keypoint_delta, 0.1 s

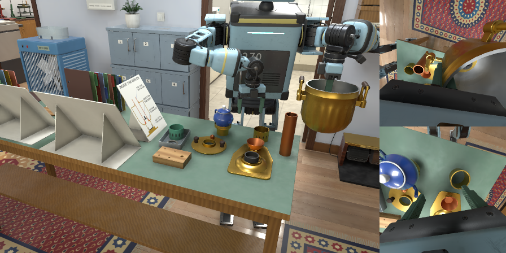R 281 508 1222, 1 100 2, 100 -1 7, 90. L 492 343 969, 0 100 -1, -32 -1 -95, 5. Base. Camera 1458, 0 44 90, 100 0 0

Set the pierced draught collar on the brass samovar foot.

R538532499502501488500500509 L501495504499500497496501488 B500500500
